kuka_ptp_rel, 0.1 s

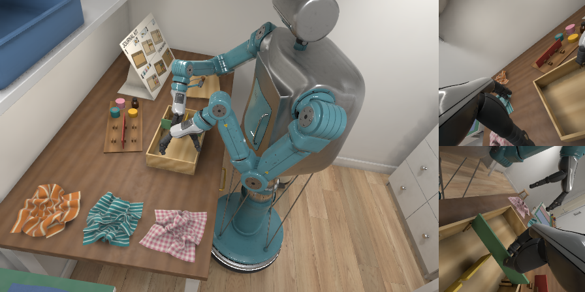R joints 30 38 -35 116 63 -77 -40, 404 -141 93, 13 -5 -99, 11 99 -4, 0, tips 14 39 124, 20 54 125, 3 51 124. L joints 19 -8 -28 134 -19 -115 16, 400 92 180, -1 0 -100, -100 0 1, 96, tips 15 12 123, 21 -106 124, 4 -106 125. Torso joints 336. Base. Camera 465 742 853, -20 -69 -70, -98 15 14

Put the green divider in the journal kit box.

R: PTP_REL {A1 -0.08, A2 -0.20, A3 -0.19, A4 -0.27, A5 -0.26, A6 0.21, A7 -0.13}
